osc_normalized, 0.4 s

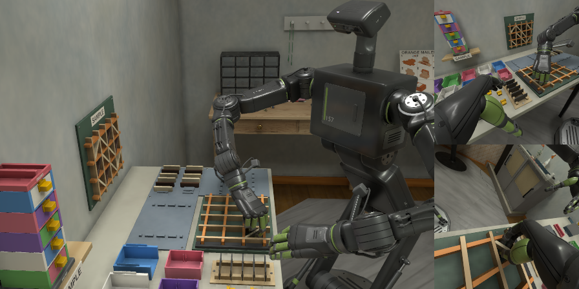R 471 27 28, 2 3 -100, -12 99 2, 6, tips 15 36 125, 24 56 125, 6 57 125, -9 36 62, -21 40 53. L 534 272 145, -26 -46 -85, -70 70 -16, 96, tips 15 12 123, 21 -106 124, 4 -106 125, -13 -107 122, -28 -104 102. Base. Camera 1103 816 731, -50 -78 -38, -84 54 -2

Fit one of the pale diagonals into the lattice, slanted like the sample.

[-0.001, -0.009, 0.127, 0.000, 0.000, 0.000, 0.65, 0.000, -0.028, 0.001, 0.000, 0.029, 0.000, 0.000, 0.026, 0.001, 0.000, 0.012, 0.014, -0.001, 0.000, 0.019, 0.000, 0.000, 0.000, 0.000, 0.000, 0.000, -1.00, 0.000, 0.000, 0.000, 0.000, 0.000, 0.000, 0.000, 0.000, 0.000, 0.000, 0.000, 0.000, 0.000, 0.000, 0.000, 0.000, 0.000, 0.000]
